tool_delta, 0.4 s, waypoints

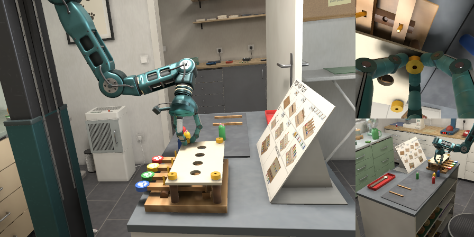R -5 356 953, 0 100 0, 37 0 93, 20, tips 0 -19 151, 16 9 152, -15 9 152. Base. Camera 466, -3 28 96, 100 10 0

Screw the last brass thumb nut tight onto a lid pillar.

R501500499500500448505t500497500i503502500m497502500 B500500500
